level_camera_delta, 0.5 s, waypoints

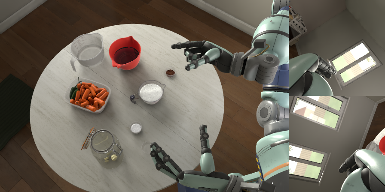R 67 620 468, -97 -11 -23, -26 35 90, 69, tips 15 -11 123, 15 103 125, 6 44 75, -10 40 67. L 44 594 219, -34 -6 94, 94 -3 34, 96, tips 15 12 123, 21 -106 124, 4 -106 125, -13 -107 122. Camera 1324, -5 87 49, 100 6 0

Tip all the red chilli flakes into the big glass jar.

R478526519445490468483t500513501i500487501m500500499r500500499
